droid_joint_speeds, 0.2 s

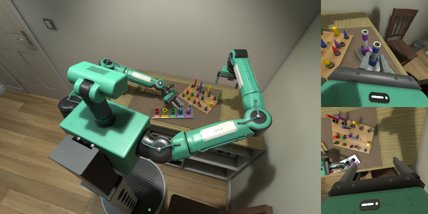R joints 113 53 -104 81 -77 97 -164, 649 -412 282, -1 0 -100, 18 -98 -1, 110. L joints 82 16 -104 90 -34 29 -77, 516 -176 83, -24 -86 -45, -96 28 -2, 30. Torso joints 650. Base. Camera -183 -379 1044, 53 27 -80, 44 -90 -1

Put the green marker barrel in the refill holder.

[0.00, 0.00, 0.00, 0.00, 0.00, 0.00, 0.00, 0.00, 0.40, 0.02, -0.23, 0.07, -0.23, 0.23, 0.05, 0.73, 0.000, 0.000, 0.000, 0.00]
